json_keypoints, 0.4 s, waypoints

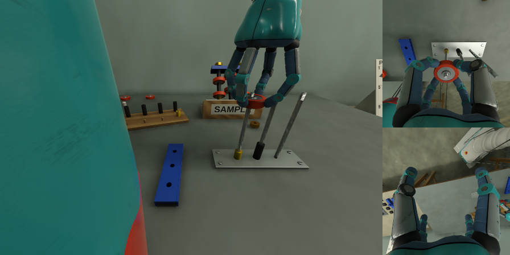R 447 -184 368, 0 0 -100, 0 100 0, 126, tips 0 -73 123, 72 0 123, 0 72 123, -72 0 123. L 334 211 149, 0 0 -100, 98 22 0, 41, tips 0 26 123, 26 0 123, 0 -28 123, -28 0 122. Base. Head 58 30. Camera 124 77 215, 46 74 -50, 85 -53 0
{"right": {"points": [446.6, -184.2, 488.1, 446.5, -257.2, 368.1, 446.5, -111.1, 368.1], "thumb": [0.0, -72.6, 123.2], "index": [72.4, 0.0, 123.3], "middle": [0.0, 72.4, 123.3], "ring": [-72.4, 0.0, 123.3]}, "left": {"points": [334.8, 210.2, 269.4, 364.0, 217.2, 149.4, 304.6, 204.1, 149.5], "thumb": [0.0, 26.0, 122.7], "index": [26.2, 0.0, 122.6], "middle": [0.0, -28.3, 122.7], "ring": [-28.2, 0.0, 122.4]}, "base": [0.0, 0.0, 0.000], "head": [1.013, 0.521]}

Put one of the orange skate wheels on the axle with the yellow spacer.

{"right": {"points": [447.1, -184.1, 487.8, 447.0, -257.1, 367.8, 447.1, -111.0, 367.9]}, "left": {"points": [334.3, 210.3, 216.0, 357.0, 215.8, 95.9, 310.6, 205.6, 96.1], "thumb": [0.0, 25.0, 122.3], "index": [24.3, 0.0, 122.1], "middle": [0.0, -26.4, 122.2], "ring": [-26.2, 0.0, 121.9]}}
